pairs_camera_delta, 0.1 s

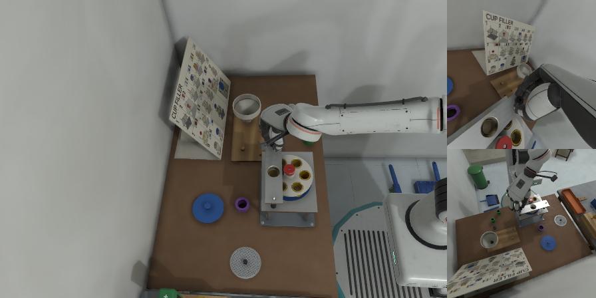R 164 -22 1132, 10 54 84, -37 -76 53, 19, tips 22 47 176, 33 87 178, 9 88 177, -15 61 79, -31 59 72. Base. Camera 1173, -10 -54 -84

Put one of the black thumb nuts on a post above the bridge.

position x=+1 y=+2 z=+4 grip=-15 thumb thumb_x=+1 thumb_y=+10 thumb_z=-3 index index_x=-1 index_y=-5 index_z=-2 middle middle_x=+1 middle_y=-5 middle_z=-2 ring ring_x=+0 ring_y=+0 ring_z=-1 little little_x=+1 little_y=-1 little_z=+1 | base forward=+0 left=+0 turn_left=+0.0
